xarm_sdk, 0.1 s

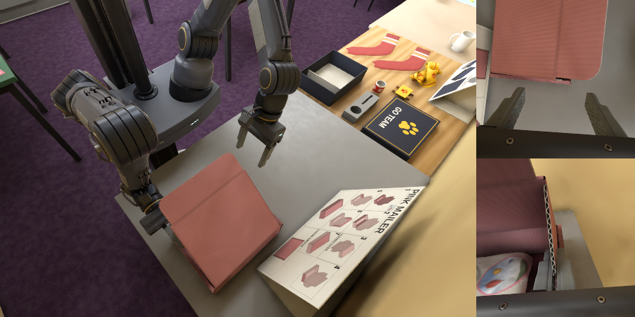R 493 -228 114, 97 -2 -25, -3 -100 -2, 2. L 473 49 266, 1 -31 -95, -100 0 -1, 75. Base. Camera 729 -251 832, -39 39 -83, 68 73 2
right.set_servo_cartesian([492.9, -227.8, 113.6, -176.2, -75.6, -5.2])
right.set_gripper_position(18)
left.set_servo_cartesian([473.3, 48.7, 266.3, -179.4, -18.3, -90.3])
left.set_gripper_position(581)
base.move(0.0, 0.0, 0.0)

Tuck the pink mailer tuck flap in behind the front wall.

right.set_servo_cartesian([492.8, -227.7, 113.4, -175.9, -75.5, -5.5])
right.set_gripper_position(0)
left.set_servo_cartesian([472.8, 29.4, 280.5, -179.1, -16.1, -90.4])
